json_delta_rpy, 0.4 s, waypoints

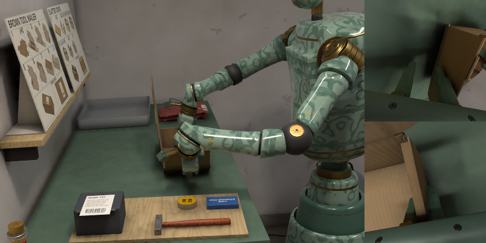R 571 -161 24, 36 0 -93, 1 -100 0, 9. L 553 216 62, 1 -70 -72, 0 -72 70, 32. Base. Camera 628 1682 641, -4 -96 -28, -100 6 -5

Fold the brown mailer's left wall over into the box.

{"right": {"position": {"x": 0.1, "y": 0.0, "z": -0.5}, "rotation": {"roll": 0.1, "pitch": 0.1, "yaw": 0.0}, "grip": 0.00}, "left": {"position": {"x": 0.1, "y": -58.8, "z": 19.0}, "rotation": {"roll": -5.7, "pitch": -0.2, "yaw": -0.1}, "grip": 0.59}}
